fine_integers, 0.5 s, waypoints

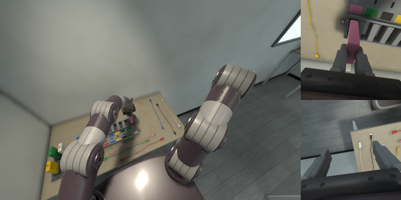R 239 -499 266, 0 0 -100, 0 100 0, 94. L 551 -78 156, 23 0 -97, -1 100 -1, 22. Base. Camera 15 -34 913, 61 -26 -75, -39 -92 0
23857,-49945,26596,3,-31395,-28,9400,55133,-7790,15556,-183,29108,-63,2176,0,0,0

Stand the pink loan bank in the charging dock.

23863,-49951,26593,3,-31404,-15,9400,55600,-7937,13784,-182,29107,-62,0,2,-1,1
